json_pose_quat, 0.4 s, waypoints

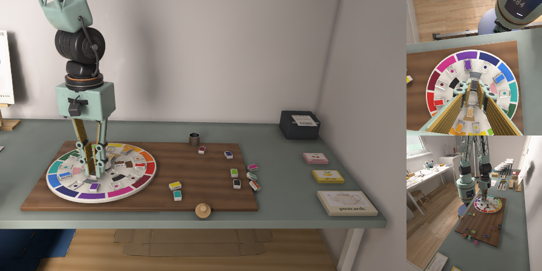R 535 8 54, 0 0 -100, -43 90 0, 18. Base. Camera 68 -699 566, 72 53 -45, 61 -79 5
{"arm": {"position": [0.535, 0.008, 0.054], "rotation": [0.000, -0.220, 0.975, 0.000], "gripper": 0.018}, "base": [0.000, 0.000, 0.000]}

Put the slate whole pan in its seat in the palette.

{"arm": {"gripper": 0.033}}
